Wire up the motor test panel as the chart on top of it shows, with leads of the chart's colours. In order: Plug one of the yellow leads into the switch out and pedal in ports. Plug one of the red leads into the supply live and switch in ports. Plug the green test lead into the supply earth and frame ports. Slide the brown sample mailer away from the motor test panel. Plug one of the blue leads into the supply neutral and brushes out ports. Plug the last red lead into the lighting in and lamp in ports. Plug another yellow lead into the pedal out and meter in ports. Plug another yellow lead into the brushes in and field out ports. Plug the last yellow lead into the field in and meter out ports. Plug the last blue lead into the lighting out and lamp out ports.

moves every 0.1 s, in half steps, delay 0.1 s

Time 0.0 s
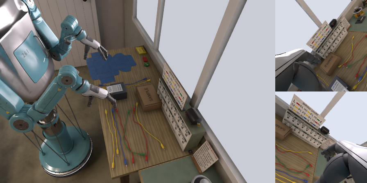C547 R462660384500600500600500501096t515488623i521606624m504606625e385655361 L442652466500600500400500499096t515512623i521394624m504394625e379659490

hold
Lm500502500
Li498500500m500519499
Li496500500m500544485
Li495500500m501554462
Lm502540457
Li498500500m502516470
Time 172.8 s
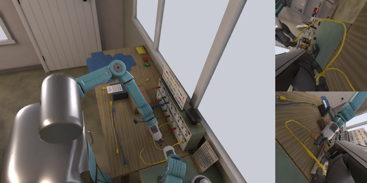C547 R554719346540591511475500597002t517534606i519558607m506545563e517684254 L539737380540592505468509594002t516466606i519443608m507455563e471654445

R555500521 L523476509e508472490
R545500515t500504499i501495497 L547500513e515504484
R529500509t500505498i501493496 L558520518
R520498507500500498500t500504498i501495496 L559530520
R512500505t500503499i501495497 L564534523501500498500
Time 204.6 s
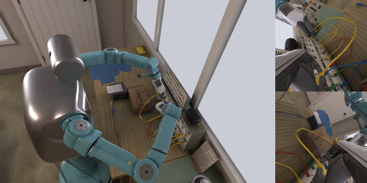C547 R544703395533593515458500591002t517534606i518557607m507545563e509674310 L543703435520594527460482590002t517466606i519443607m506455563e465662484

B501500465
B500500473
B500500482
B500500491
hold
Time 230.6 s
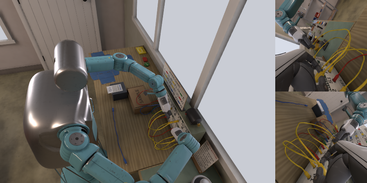C547 R561715369529595510469500595001t517535606i519558608m507545562e507672293 L551714411534594501474509596002t516465605i519442607m506455562e475667479

hold
hold
hold
hold
hold
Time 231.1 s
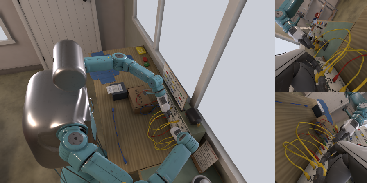C547 R560715369529595510469500595001t517535606i519558608m507545562e507672293 L550714411534594501474509596002t516465605i519442607m506455562e475668479

R500512498 L502522500
R498522499 L506542500
R498526499 L519542503
R498522499 L531526507
L522514505
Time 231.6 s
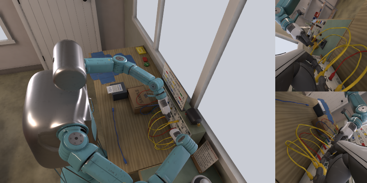C547 R560719369529595510469500595001t517535606i519558608m507545562e506674293 L554722412534594501474509596002t516465605i519442607m506455562e475672476

R500504500
hold
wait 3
R498498500
hold
hold
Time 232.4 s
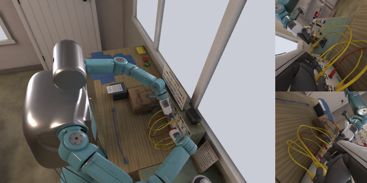C547 R560720369529595510469500595001t517535606i519558608m507545562e506674292 L555723412534594501474509596002t516465605i519442607m506455562e476673475

hold
L502498501499496502500
L507498502498490507500
L511498503498488509500
L511498503498490509500
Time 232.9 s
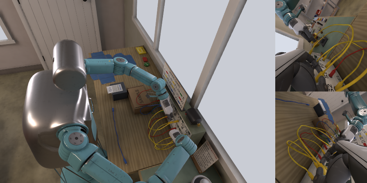C547 R560720369529595510469500595001t517535606i519558608m507545562e506674292 L556722413531595501468509594002t516465605i519442607m506455562e476672473

L509498504499492504500
L511498503
L511498503500500500500
L511498501
L511500503
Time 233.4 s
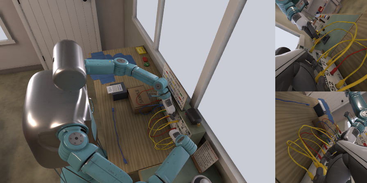C547 R560720369529595510469500595001t517535606i519558608m507545562e506674292 L559722413528596502465509593002t516465605i519442607m506455562e478672471

L512500505
L509500504
Lt500496498i501506497
L500500500t499495498i501507496
Lt499494497i501508495
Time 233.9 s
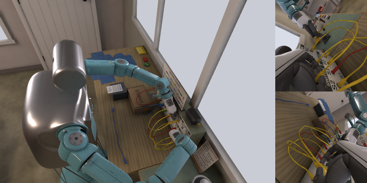C547 R560720369529595510469500595001t517535606i519558608m507545562e506674292 L560722414528596502465509593002t516465605i519442607m506455562e478672469

L500500502
Li502508496
hold
hold
hold
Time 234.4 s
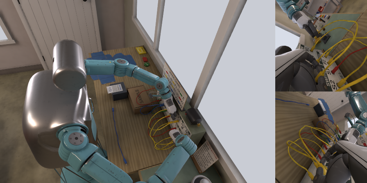C547 R560720369529595510469500595001t517535606i519558608m507545562e506674292 L560722414528596502465509593001t515465605i520443607m506455562e478672470

Lt500493497i501508495
Lt500490496i501511493
L505500503t501485492i502515489m500500501
L508500506i502516489
L512498507t502484492i504518488
L517498508
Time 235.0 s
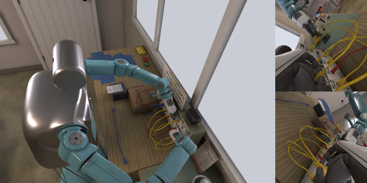C547 R560720369529595510469500595001t517535606i519558608m507545562e506674292 L560722414528596502465508593000t515464604i520443607m506455563e478672469

L519498510m500500499
L519496512
L518496516t505483491i503516490
L519498518
L517498518
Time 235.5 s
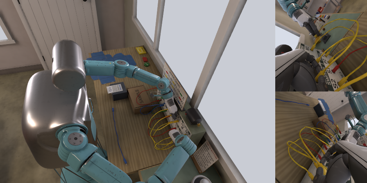C547 R559719369529595510469500595001t517535606i519558608m507545562e506674292 L562722414528596501466509594000t518464604i519443607m506455562e479672467

hold
L515498517500496500500
hold
hold
L512498514500498500500t501487494i502513493
L509498510t500496498i500505498
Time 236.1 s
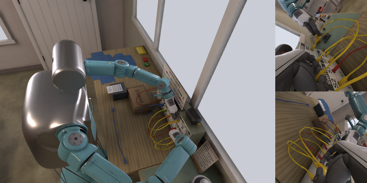C547 R560719369529595510469500595001t517535606i519558608m507545562e506674292 L562722415528596502466508594000t518464604i519443607m506455562e479672467

L508500508t500501500i501500500
L505500505t500501500i500499500
L500496502t500502501i501499500
L494488500499500502500t500503501i500499499
L485468498t499503500i500498499
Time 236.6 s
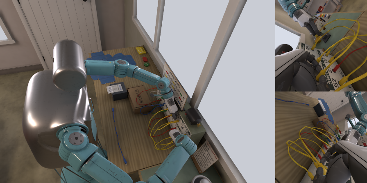C547 R560720369529595510469500595001t517535606i519558608m507545562e506674292 L562721415528596502465508593004t519467605i519440608m506455562e479671468

R499498502 L475450498500498500500t500502499
R486492512 L455446501504488499500t499500500i500497500m500501504
R473486523 L437452505504478501500t500500501i499498500m500502507
R460480537 L428466510506468500500m500502508e473450567
R456480548499502502500 L429482512506464499500t500501501m500500506
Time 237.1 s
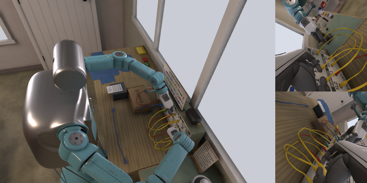C547 R553716375529595509469500595001t517535606i519558608m507545562e506673292 L547709416528595511449505586006t518468606i518437607m506457570e474662482

R478494559 L431490511506462499500m500499505
R510510564 L433492513506462500500
R534522553500500502500 L433490513506462500500m500500502
R547526538 L433490513506462500500
R543524524500500502500t501506498i501494497m500500501 L435490512506462499500
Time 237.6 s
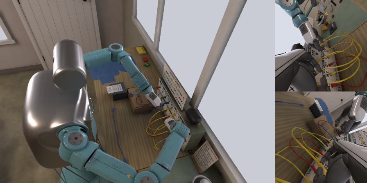C547 R559720388527596509470500595001t517535606i519558608m507545562e512675305 L529706420523594525423502564008t518469606i518437607m506457574e469657490

R534516514t501507497i501493496 L437490512506464499500
R520508505t501508496i501492495 L447492511506470500500e505484495
Rt501505498i501495497 L461494508504478501500
L480498503502488501500
hold
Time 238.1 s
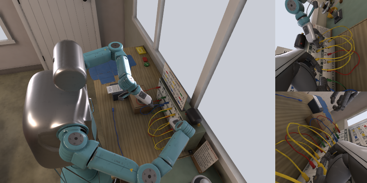C547 R562722389527596509470500595001t517535606i518558608m507545563e513677309 L519704422518593533412500547008t518469606i518437607m506457574e470655489

hold
L500500500500500500500
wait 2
R504498501
R509498502498498500500
R509498504
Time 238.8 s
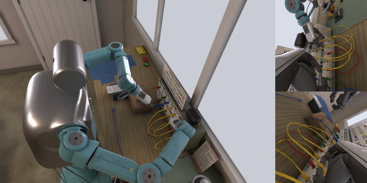C547 R563722389527596508469500595001t517535606i518558608m507545563e513676310 L519704422518593533412500547008t518469606i518437607m506457574e470655489

R509500502500498500500
R511500501
R511500501
R509498504
R509498504
